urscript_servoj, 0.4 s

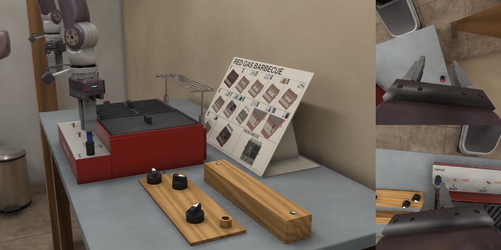R joints 46 40 29 99 1 13 -62, 309 -444 148, 0 0 -100, -26 96 0, 13. L joints 38 17 57 84 0 22 -66, 328 399 179, -1 -1 -100, 46 89 -1, 64. Torso joints 857. Base. Camera 135 -1513 439, 37 89 -27, 92 -39 -2
servoj([0.8024, 0.6955, 0.5006, 1.7239, 0.0205, 0.2218, -1.0895]) # right
rq_move(221) # right
servoj([0.6687, 0.3004, 1.0001, 1.4591, 0.0046, 0.3901, -1.1466]) # left
rq_move(81) # left
set_torso([0.857])
set_base([0.000, 0.000, 0.0000])

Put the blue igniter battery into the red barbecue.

servoj([0.8032, 0.7250, 0.5083, 1.7039, 0.0223, 0.2043, -1.0918]) # right
rq_move(255) # right
servoj([0.6681, 0.3012, 0.9997, 1.4583, 0.0040, 0.3906, -1.1455]) # left
